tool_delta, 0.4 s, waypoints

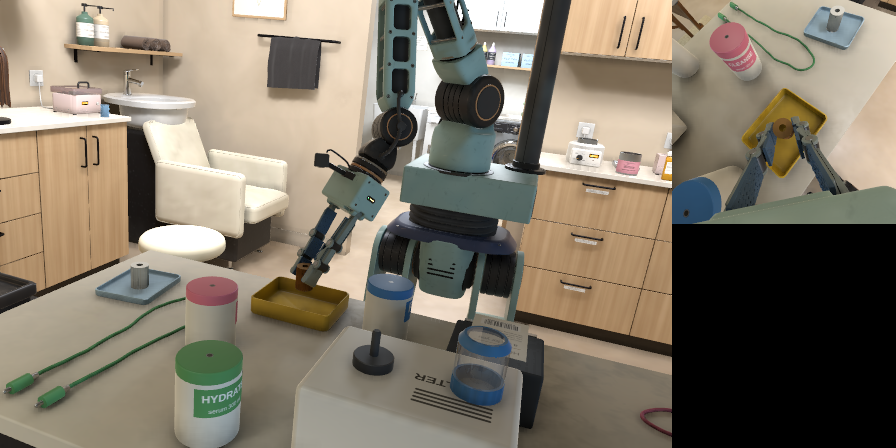R -15 341 869, -44 85 -27, -52 0 85, 28. Base. Camera 1275, 3 28 96, 100 -9 0

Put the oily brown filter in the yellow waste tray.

R499498506500500500472 B500500500
